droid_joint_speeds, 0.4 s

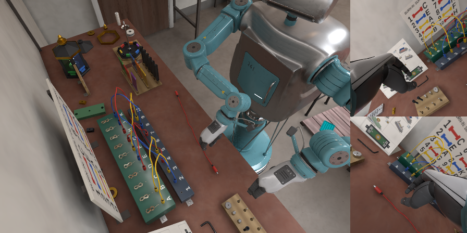R joints 87 -9 -88 84 40 -94 91, 486 130 98, 4 1 -100, 100 -1 4, 7, tips 14 31 125, 15 61 126, 7 45 65. L joints 119 83 -97 120 73 -61 42, 502 361 239, 16 -8 -98, -99 1 -16, 9, tips 16 -30 124, 15 -65 125, 6 -43 74. Torso joints 287. Base. Camera 788 401 890, -28 -48 -83, -85 52 -2

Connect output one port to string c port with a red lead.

[0.21, 0.46, -0.07, 0.58, 0.27, -0.39, -0.11, 0.90, 0.002, 0.000, 0.000, 0.000, 0.000, 0.000, 0.000, -0.002, 0.009, -0.04, -0.31, -0.06, 0.25, -0.50, -0.41, 0.47, 0.90, 0.000, 0.000, 0.000, 0.000, 0.000, 0.000, 0.000, 0.000, 0.000, 0.000, 0.000, 0.000, 0.000]
